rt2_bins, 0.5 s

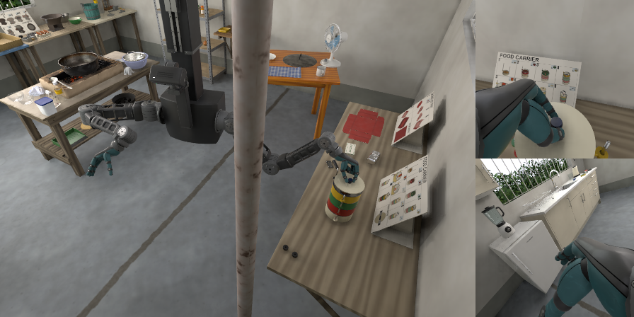R 503 -287 297, 81 17 -56, 13 -98 -12, 96, tips 15 -12 123, 21 106 124, 4 106 125, -13 107 122. L 203 876 247, 59 19 -79, 23 -97 -6, 7, tips 15 -31 124, 15 -63 125, 7 -45 63, -10 -43 56. Base. Camera 1248 593 1219, -72 -19 -66, -25 97 -1

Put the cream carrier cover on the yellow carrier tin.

0 128 128 128 128 128 128 0 128 128 128 128 128 128 128 128 128 128 128 128 128 128 123 128 128 128 255 128 128 128 128 128 128 128 128 128 128 128 128 128 128 128
